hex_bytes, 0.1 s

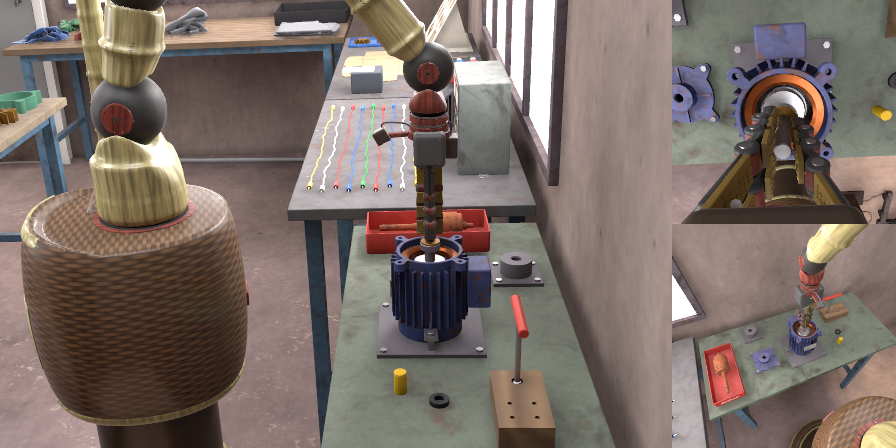R 132 586 1364, 0 100 0, -9 0 -100, 13. Base. Camera 796, -2 39 92, 100 5 0

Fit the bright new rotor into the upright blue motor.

80080083380680A800B9B800800800
